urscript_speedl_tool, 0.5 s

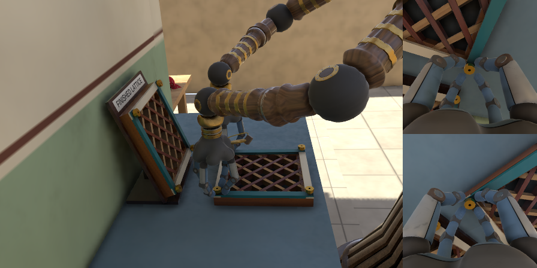R 30 653 1282, 0 100 0, -1 0 -100, 36, tips 0 -28 179, 28 0 179, 0 28 179, -27 0 179. L -11 651 1008, 0 100 0, 84 0 -55, 36, tips 0 28 179, 27 0 179, 0 -27 179, -28 0 179. Base. Camera 713, -4 42 91, 100 9 0

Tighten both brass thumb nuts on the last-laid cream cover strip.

speedl(in_tool([0.000, -0.001, 0.000, 0.01, -0.01, -1.83]), a=5) # right
rq_move(209) # right
set_thumb([0.000, 0.000, 0.000]) # right
set_index([0.000, 0.000, 0.000]) # right
set_middle([0.000, 0.000, 0.000]) # right
set_ring([0.000, 0.000, 0.000]) # right
speedl(in_tool([0.001, 0.002, 0.000, -0.01, 0.00, -1.75]), a=5) # left
rq_move(208) # left
set_thumb([0.000, 0.000, 0.000]) # left
set_index([0.000, 0.000, 0.000]) # left
set_middle([0.000, 0.000, 0.000]) # left
set_ring([0.000, 0.000, 0.000]) # left
set_base([0.000, 0.000, 0.000])
